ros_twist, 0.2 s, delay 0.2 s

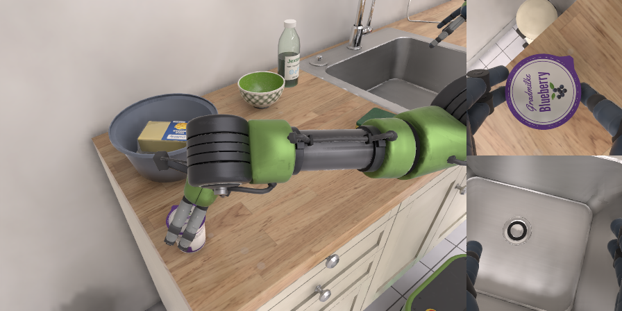R 588 -223 84, 54 16 -82, 34 -94 4, 126, tips 0 -75 146, 12 74 147, -12 74 147. L 433 789 59, 26 33 -91, 68 -73 -8, 66, tips 0 40 145, 12 -43 147, -12 -42 147. Camera 69 901 500, 66 -40 -64, -56 -83 -7

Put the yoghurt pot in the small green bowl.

right_twist: {linear: {x: 0.000, y: 0.000, z: 0.000}, angular: {x: 0.00, y: 0.00, z: 0.00}}
right_gripper: {position: 0.126}
right_thumb: {thumb_x: 0.000, thumb_y: 0.000, thumb_z: 0.000}
right_index: {index_x: 0.000, index_y: 0.000, index_z: 0.000}
right_middle: {middle_x: 0.000, middle_y: 0.000, middle_z: 0.000}
left_twist: {linear: {x: 0.000, y: 0.000, z: 0.000}, angular: {x: 0.00, y: 0.00, z: 0.00}}
left_gripper: {position: 0.043}
left_thumb: {thumb_x: 0.000, thumb_y: -0.014, thumb_z: -0.002}
left_index: {index_x: 0.000, index_y: 0.006, index_z: 0.000}
left_middle: {middle_x: 0.000, middle_y: 0.006, middle_z: 0.000}
